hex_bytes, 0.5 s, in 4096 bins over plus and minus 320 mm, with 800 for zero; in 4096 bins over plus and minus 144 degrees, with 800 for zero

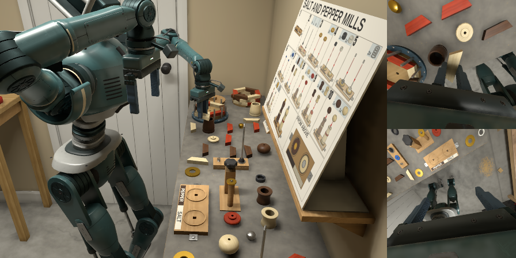R -123 295 743, 0 100 0, -31 0 -95, 110. L 38 563 1246, 1 100 -1, -67 -1 -74, 23. Base. Camera 662, 0 45 89, 100 0 0

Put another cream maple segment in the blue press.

8008008008008008000006E85738058067FD646FFF800800800
